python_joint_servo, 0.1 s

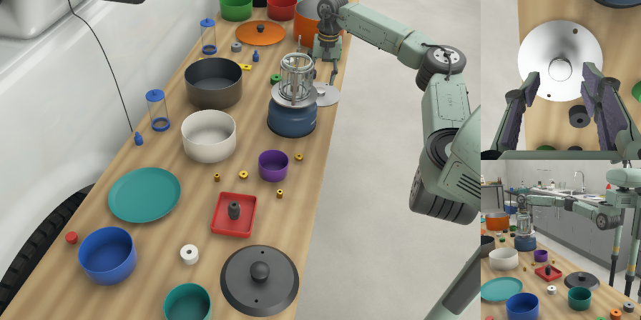R joints 63 97 -89 64 -84 94 -126, 778 -330 64, 0 0 -100, 80 60 0, 54. Torso joints 614. Base. Camera 108 636 847, 52 -47 -71, -67 -74 -1
arm.servo_j([1.101, 1.698, -1.550, 1.115, -1.464, 1.645, -2.197])
arm.gripper.move(0.054)
torso.move(0.614)
base.move(0.000, 0.000, 0.000)

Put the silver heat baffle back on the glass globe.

arm.servo_j([1.103, 1.679, -1.563, 1.119, -1.475, 1.625, -2.186])
